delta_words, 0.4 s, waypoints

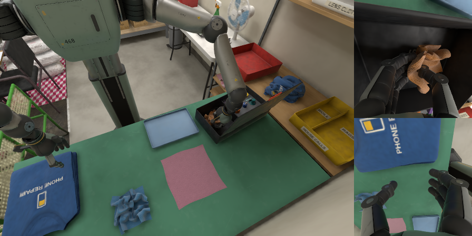R -507 662 281, 0 100 0, -36 0 93, 69, tips 0 -45 145, 23 42 147, 0 42 147, -23 42 147. L 243 788 547, -12 97 20, -49 -23 84, 2, tips 0 10 145, 23 -1 145, 0 -10 149, -23 3 145. Base. Camera 820, 0 81 59, 100 0 0

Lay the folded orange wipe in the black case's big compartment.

R right 0 tipaway 0 open 1t500500500i500500500m500500500r500500500 L right 1 near 1 tipnear 1 tipright 1 open 5t500508499i500488501m500493498r500481502 B500500500
